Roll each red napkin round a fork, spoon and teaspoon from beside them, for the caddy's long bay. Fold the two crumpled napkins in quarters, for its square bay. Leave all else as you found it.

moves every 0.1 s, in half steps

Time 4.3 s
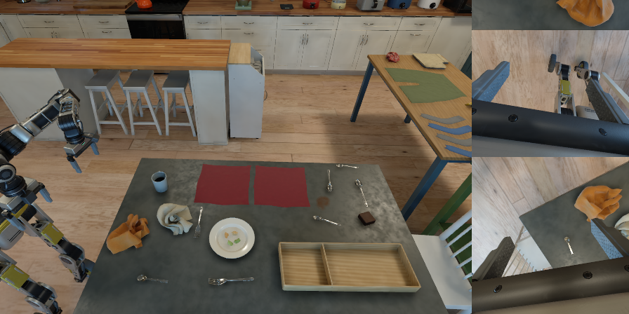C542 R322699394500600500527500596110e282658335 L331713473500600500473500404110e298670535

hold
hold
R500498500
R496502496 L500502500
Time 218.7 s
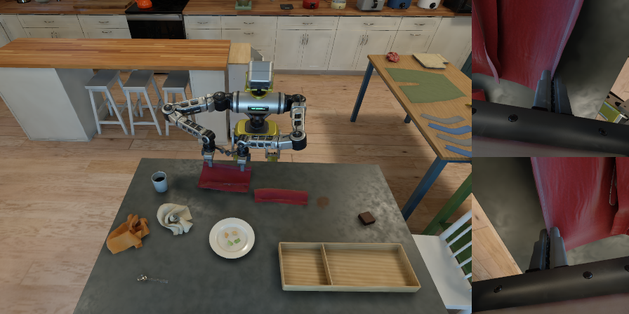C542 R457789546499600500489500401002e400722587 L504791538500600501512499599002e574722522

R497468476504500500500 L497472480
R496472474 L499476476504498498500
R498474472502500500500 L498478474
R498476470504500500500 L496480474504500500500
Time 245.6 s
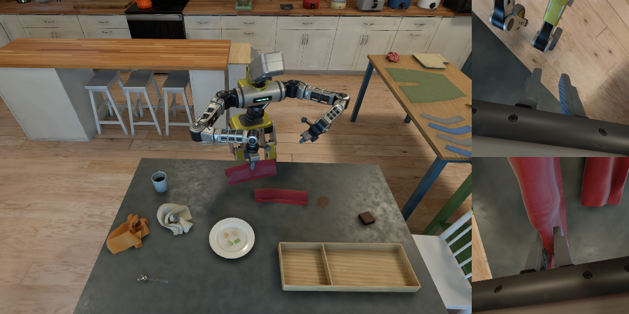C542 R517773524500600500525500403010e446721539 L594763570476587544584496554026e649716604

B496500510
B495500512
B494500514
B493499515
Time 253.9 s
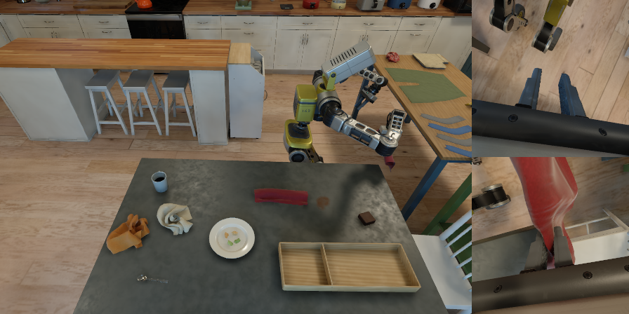C542 R718773569500600500599500489010e679721509 L703763658450587493480496598026e690716721

hold
hold
hold
hold
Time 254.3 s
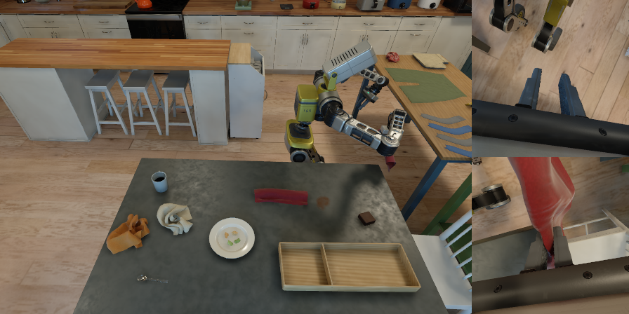C542 R719773569500600500599500489010e680721508 L704763658451587493480496598026e691716721

hold
hold
hold
E492498
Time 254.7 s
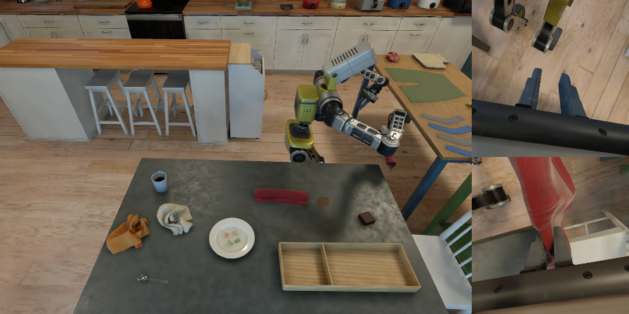C542 R719773569500600500599500489010e680721508 L704763658451587493480496598026e691716721

E471493
E441485
E409478
E381471
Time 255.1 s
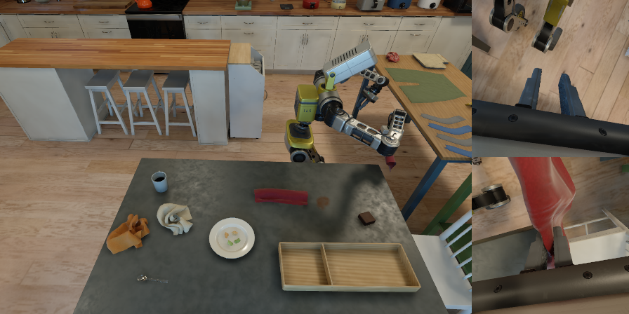C542 R719773569500600500599500489010e680721508 L704763658451587493480496598026e691716721

E361466
E350463
E349463
E358465
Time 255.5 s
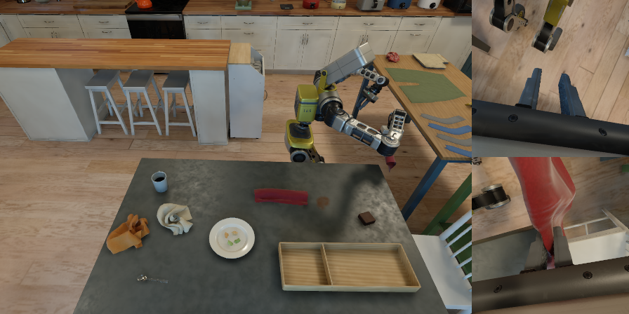C542 R719773569500600500599500489010e680721508 L704763658451587493480496598026e691716721

E377470
E404476
E437485
hold
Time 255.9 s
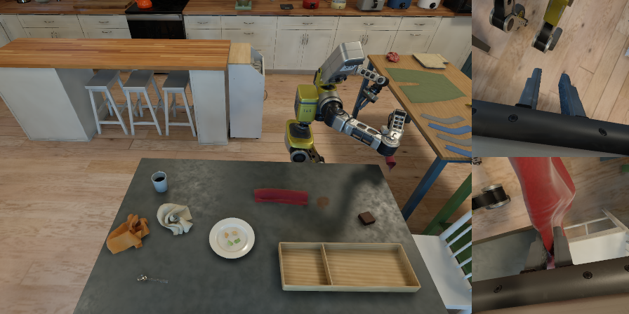C542 R719773569500600500599500489010e680721508 L704763658451587493480496598026e691716721

hold
hold
hold
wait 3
R500498500 L500502500
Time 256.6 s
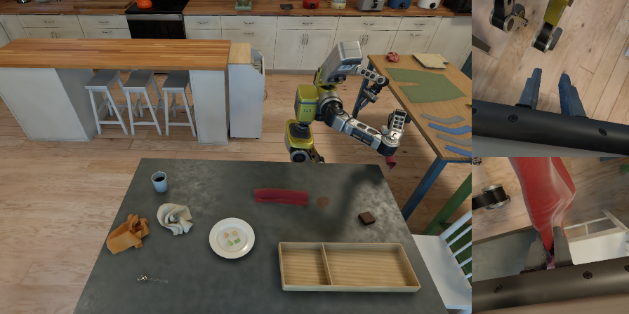C542 R719773569500600500599500489010e680721508 L704763658451587493480496598026e691716721

Re500504500 L500508500e500508500
Re502508500 L500516500e500516498
L500522500e500520500
R500496500e502516500 L500526500e498530502
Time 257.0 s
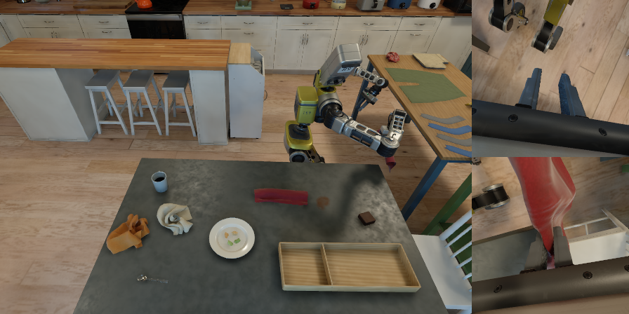C542 R719773569500600500599500489010e680722508 L704766658451587493480496598026e691719721

Re502520500 L500530500e498534502
Re502522502 L500536500e502538498
Re502520502 L500538500e502536498
Re502520502 L500540500e500538500
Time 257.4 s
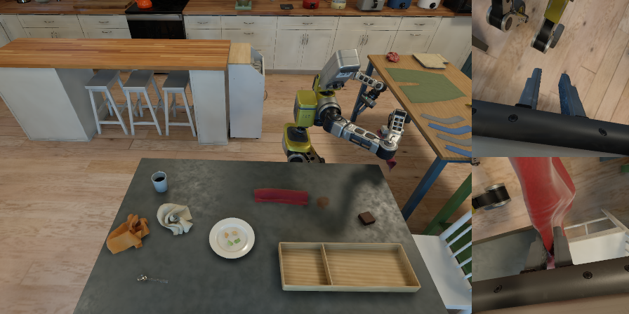C542 R719773569500600500599500489010e681727509 L704774657450587493480496598026e691727721

Re502520502 L500538500e500536500
Re502518502 L500534500e500534500
R500500500e502520502 L500532500e500534500
R500500500e502518502 L500526500e500530500
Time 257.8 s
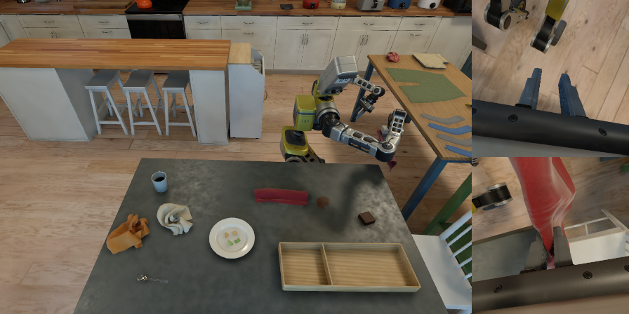C542 R719773569500600500599500489010e681731509 L704782657451587493480496598026e691735721

R500500500e502514502 L500520500e500522500
Re502506502 L500514500e500514500
L500508500
hold
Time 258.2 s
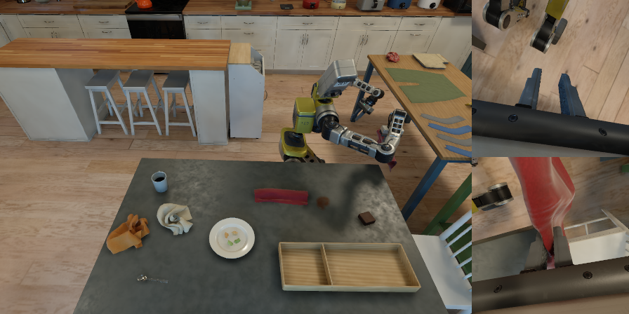C542 R719773569500600500599500489010e682733510 L704785658450587493480496598026e691739721

hold
hold
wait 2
R499496482
R496492461
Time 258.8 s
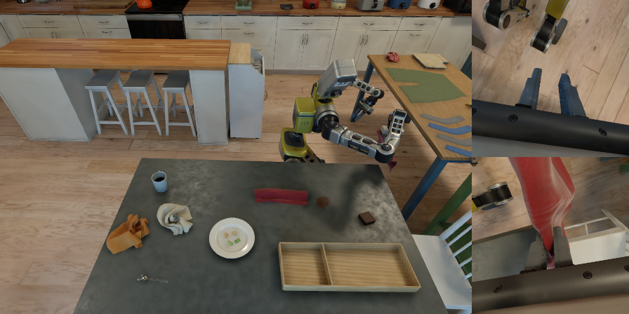C542 R719773568500600500599500489010e681733509 L704785658450587493480496598026e691739721

R492486438500504500500
R488482423500508500500
R485484418498512500500
R481484418498514500500
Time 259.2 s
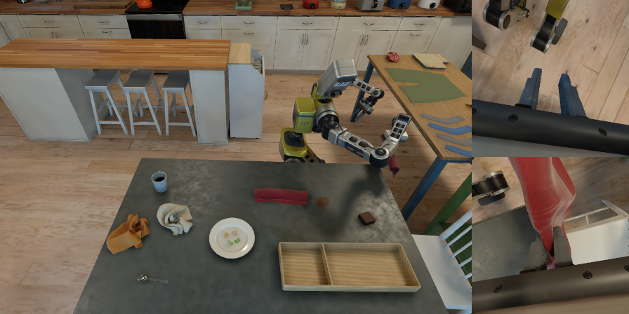C542 R716769552500600499599500484010e670733500 L704785657450587493480496598026e691739721

R479486419498518498500
R475488419498520498500
R473488418498522500500
R471488420496524499500
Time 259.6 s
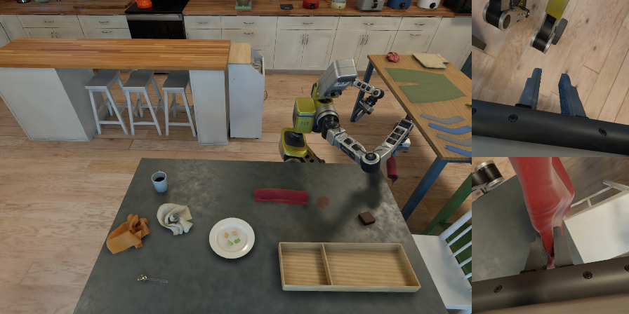C542 R711766534501600498595498469010e656734492 L704785657450587493480496598026e691739721

R468490422496524497500
R464492423498524498500
R462492423498526500500
R462494425496528499500
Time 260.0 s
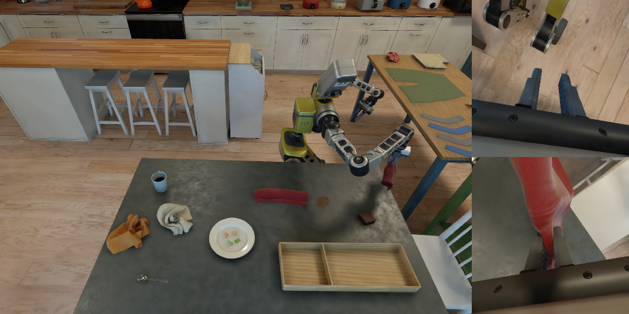C542 R703765517502600496587496452010e641734488 L704785657450587493480496598026e691739721

R461494427496528497500
R461496429496526497500
R461496431498526498500
R461498431498526498500
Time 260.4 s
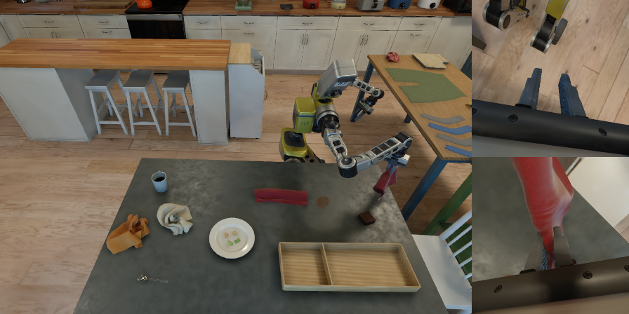C542 R694764501503600494575494435010e628735486 L704785657450587493480496598026e691739721

R459498430496528499500
R457500432496528499500
R456500434496526497500e453508502
R456500434496526497500e457510505
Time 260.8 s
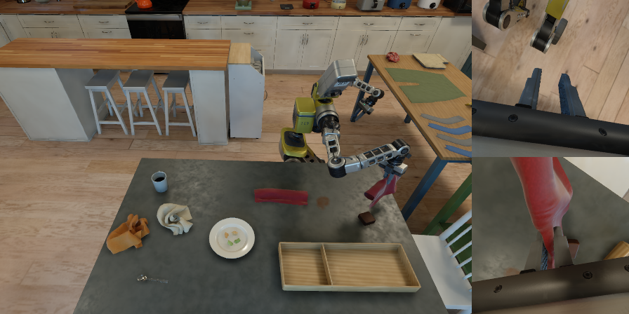C542 R684764486503600491560491421010e616736487 L704785657450587493480496598026e691739721

R456502434498526498500e458506507
R454504434498528498500e458500509
R453506431496528499500e458492511 Le502498500
R453508429496526499500e462482512
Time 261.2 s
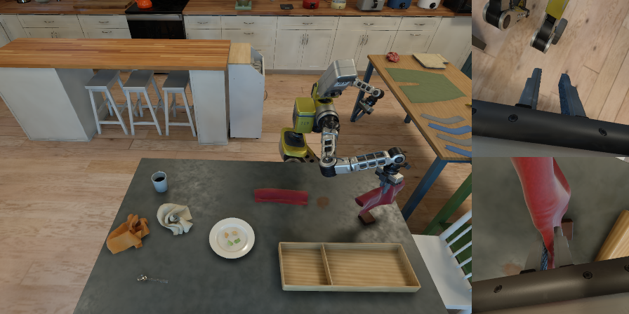C542 R674765471502599489542489410010e607736489 L704785657451587493480496598026e691739721

R453506429498526498500e461476514
R453506429496526497500e467476513
R453508431496526497500e478490509
R453510429498524498500
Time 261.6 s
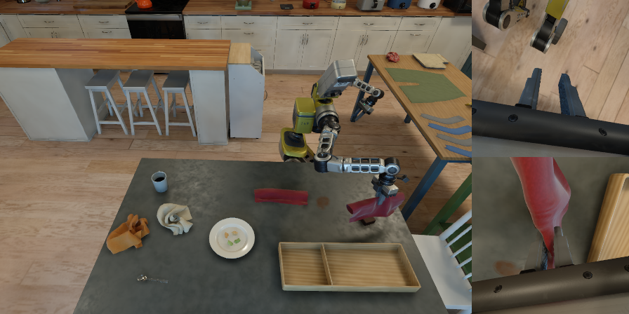C542 R664767455502599487523487404010e600732492 L704785657450587493480496598026e691739721

R451514429498522498500
R453516429496520499500
R455514430496520499500
R455516430498518500500
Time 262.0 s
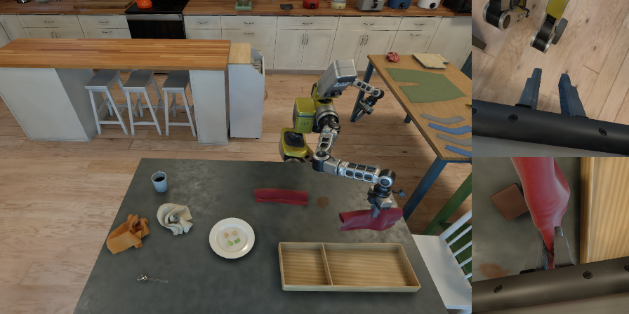C542 R653770440500599485507485401010e598731493 L704785657451587493480496598026e691739721

R457518428498514500500
R461520431498510500500e522508489
R469516444498506500500
R480512460
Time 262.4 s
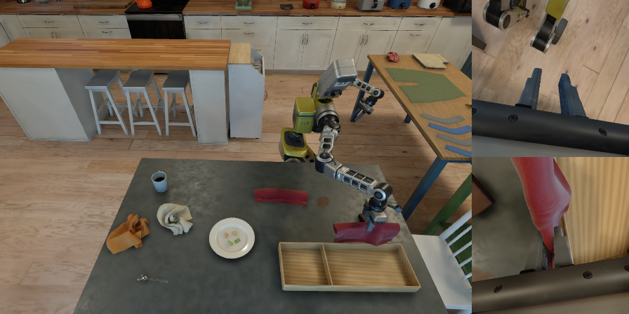C542 R644774425500599485499485401010e602732491 L704785657451587493480496598026e691738721

R489506480
hold
hold
hold
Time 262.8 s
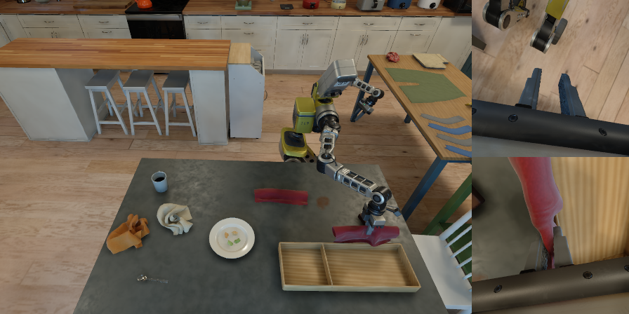C542 R643775423500599484499484401010e603732491 L704785657451587493480496598026e691738721

hold
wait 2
R501504492498500500500
R501508484496500499500
R500514476494500501500
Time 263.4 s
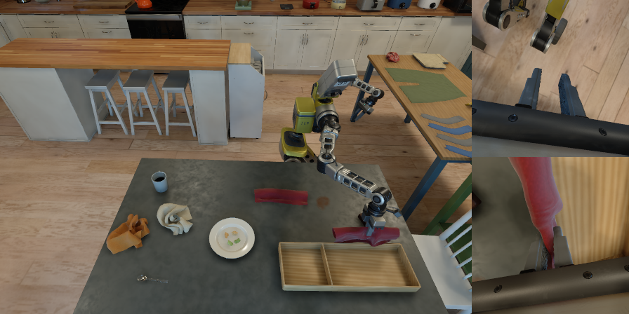C542 R643776421500598483499483402010e604733490 L704785657451587493480496598026e691738721

R501518470492500501500
R501520468490500500500
R499520467490500500500
R498520465488500500500
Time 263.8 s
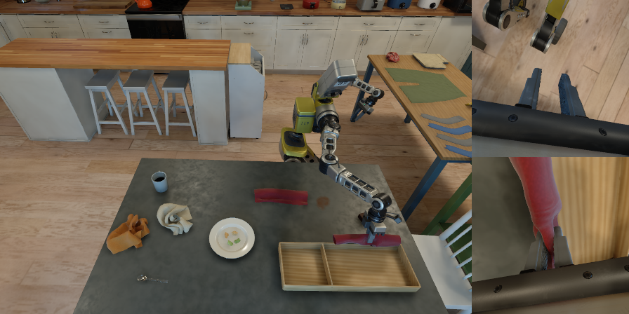C542 R643781414499597476499476403010e607733489 L704785657451587493480496598026e691738721

R500520465488500500500
R501520468488500500500
R499520467488500500500
R499520467488500500500
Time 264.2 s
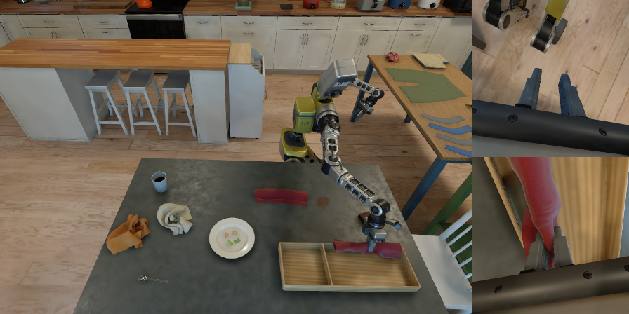C542 R642785406499594467499467406010e610734489 L704785657451587493480496598026e691738721

R499522467488500500500
R499522467486500500500
R501522468486500500500
R501522468488500500500
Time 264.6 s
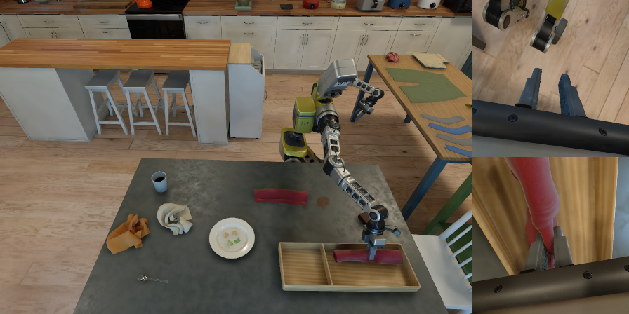C542 R642790399499591458499458409010e614735488 L704785657451587493480496598026e691738721

R499522467488500500500
R499520467486500500500
R499518467488500500500
R500514474492500501500
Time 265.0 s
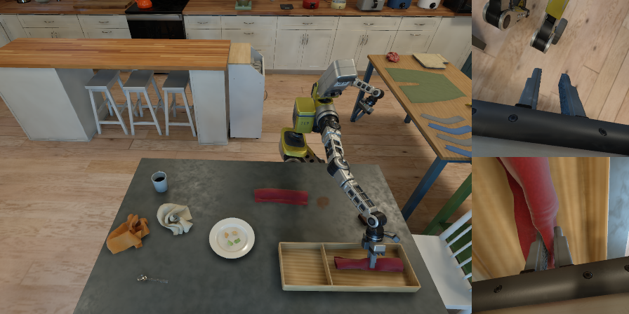C542 R642795393499587450499450413010e620737487 L704785657451587493480496598026e691738721

R501510482494500499500
R500504490496500499500
hold
hold
